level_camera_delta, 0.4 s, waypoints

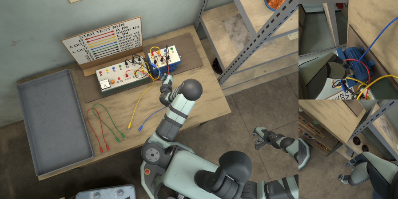R 577 1297 101, 2 94 -33, -9 33 94, 17, tips 12 19 104, 13 60 105, 6 36 62, -8 34 55. L 75 1314 451, -50 67 55, -74 0 -67, 0, tips 11 -36 104, 14 -43 105, 6 -37 54, -8 -35 49. Base. Camera 2268, 0 97 24, 100 0 0

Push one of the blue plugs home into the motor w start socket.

R500500500500500500499t500500500m500500500r500500500 L501496499t503485494i503514494m500499498r500499499 B500500500
